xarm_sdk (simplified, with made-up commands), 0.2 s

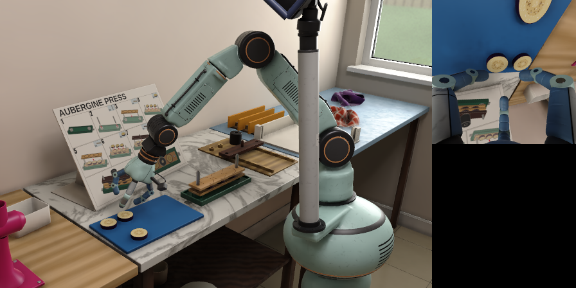R 389 460 65, 31 32 -89, 30 86 41, 58, tips 0 -37 139, 32 19 139, -32 19 139. Base. Camera -595 1218 721, 60 -72 -36, -75 -65 5
arm.set_servo_cartesian([388.5, 459.8, 65.0, 155.3, 10.0, 156.5])
arm.set_gripper_position(347)
arm.move_thumb(0.0, -37.3, 138.7)
arm.move_index(31.8, 18.6, 139.0)
arm.move_middle(-31.9, 18.7, 138.5)
base.move(0.0, 0.0, 0.0)

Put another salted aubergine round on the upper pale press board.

arm.set_servo_cartesian([389.1, 459.4, 61.2, 158.4, 9.0, 157.0])
arm.set_gripper_position(349)
arm.move_index(32.1, 18.8, 139.1)
arm.move_middle(-32.1, 18.7, 139.1)
